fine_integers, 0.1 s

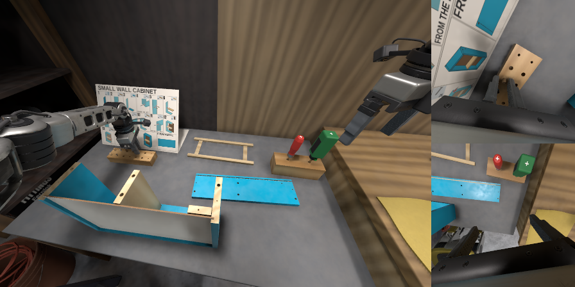R 359 -330 341, 0 0 -100, 26 -97 0, 109. L 583 364 54, 1 0 -100, -99 -14 -1, 20. Base. Head 0 44. Camera 122 0 541, 72 0 -70, 0 -100 0
35948,-33033,34078,31103,4086,-1,10916,58312,36356,5411,-23640,20608,-137,1964,0,0,0,2,7695

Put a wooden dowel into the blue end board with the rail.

35945,-33034,34079,31104,4085,-1,10916,58315,36363,5431,-23639,20605,-134,0,-9,-3,0,2,7692
